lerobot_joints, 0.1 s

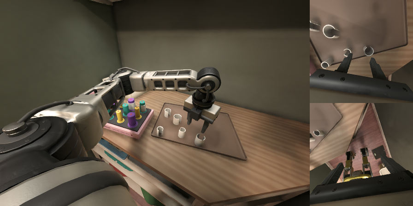R joints 123 41 -88 117 -56 99 -101, 317 -126 270, 0 0 -100, 0 -100 0, 110. L joints 85 42 -79 109 -98 96 64, 443 150 110, 13 0 -99, -3 -100 0, 53. Torso joints 397. Base. Head 44 34. Camera 104 62 429, 60 58 -56, 70 -72 0
{"right_j1.pos": 123.4, "right_j2.pos": 40.6, "right_j3.pos": -87.9, "right_j4.pos": 116.8, "right_j5.pos": -56.3, "right_j6.pos": 99.1, "right_j7.pos": -100.5, "right_grip.pos": 100, "left_j1.pos": 84.9, "left_j2.pos": 41.5, "left_j3.pos": -78.6, "left_j4.pos": 108.9, "left_j5.pos": -98.1, "left_j6.pos": 95.6, "left_j7.pos": 64.3, "left_grip.pos": 48, "t1.pos": 396.8, "forward.pos": 0.0, "left.pos": 0.0, "turn_left.pos": 0.0, "pan.pos": 44.2, "tilt.pos": 33.9}

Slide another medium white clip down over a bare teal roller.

{"right_j1.pos": 123.4, "right_j2.pos": 40.6, "right_j3.pos": -87.9, "right_j4.pos": 116.8, "right_j5.pos": -56.3, "right_j6.pos": 99.0, "right_j7.pos": -100.5, "right_grip.pos": 100, "left_j1.pos": 82.9, "left_j2.pos": 37.0, "left_j3.pos": -80.2, "left_j4.pos": 105.8, "left_j5.pos": -101.2, "left_j6.pos": 93.5, "left_j7.pos": 65.7, "left_grip.pos": 48, "t1.pos": 396.8, "forward.pos": 0.0, "left.pos": 0.0, "turn_left.pos": 0.0, "pan.pos": 44.1, "tilt.pos": 33.9}
